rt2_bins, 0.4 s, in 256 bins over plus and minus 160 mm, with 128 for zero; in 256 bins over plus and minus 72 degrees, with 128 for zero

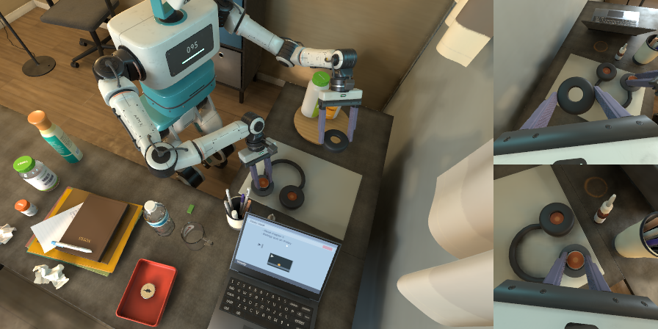R 534 -76 54, 37 -13 -92, -34 -94 0, 43. L 663 147 211, 41 -40 -82, -71 -71 0, 91. Base. Camera 759 -502 955, -31 42 -85, 78 63 3

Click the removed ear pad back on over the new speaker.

0 127 128 124 128 128 128 127 128 128 128 128 128 128 93 128 128 128
